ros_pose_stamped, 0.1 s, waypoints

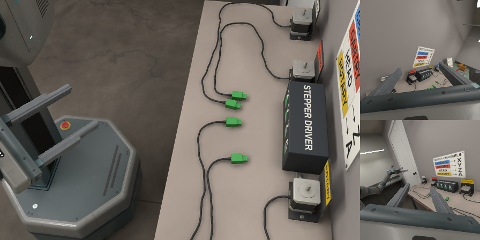R 377 -372 316, 60 79 -9, 70 -58 -42, 71. L 635 300 332, 63 -77 -7, -68 -59 43, 128. Camera 637 -783 870, -11 59 -80, 99 13 -3
right_pose: {position: {x: 0.3767, y: -0.3725, z: 0.3161}, orientation: {x: -0.718, y: -0.176, z: -0.524, w: 0.423}}
right_gripper: {position: 0.0709}
left_pose: {position: {x: 0.6346, y: 0.2998, z: 0.3324}, orientation: {x: 0.714, y: -0.158, z: 0.535, w: 0.423}}
left_gripper: {position: 0.1280}

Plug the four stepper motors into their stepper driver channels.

right_pose: {position: {x: 0.4370, y: -0.3467, z: 0.2697}, orientation: {x: -0.779, y: -0.156, z: -0.500, w: 0.345}}
right_gripper: {position: 0.0439}
left_pose: {position: {x: 0.6348, y: 0.3002, z: 0.3322}, orientation: {x: 0.714, y: -0.159, z: 0.535, w: 0.423}}
